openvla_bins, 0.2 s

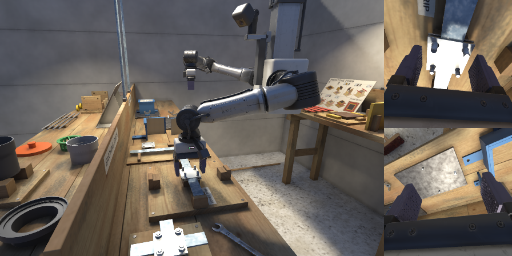R -5 -251 1263, 0 96 29, -1 29 -96, 94. L -7 135 679, 0 96 29, -97 7 -21, 74. Base. Camera 394, 0 -96 -29

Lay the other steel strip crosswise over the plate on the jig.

128 128 128 128 128 128 255 120 105 135 128 108 122 124 128 128 128
